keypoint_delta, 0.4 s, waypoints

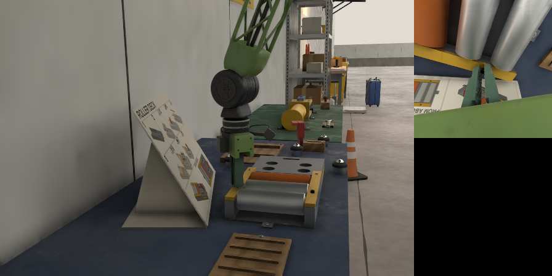R 64 328 967, 1 100 0, 26 0 -96, 9. Base. Camera 384, -1 21 98, 100 3 0

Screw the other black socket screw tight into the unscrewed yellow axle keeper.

R500499500515500494481500504 B500500500
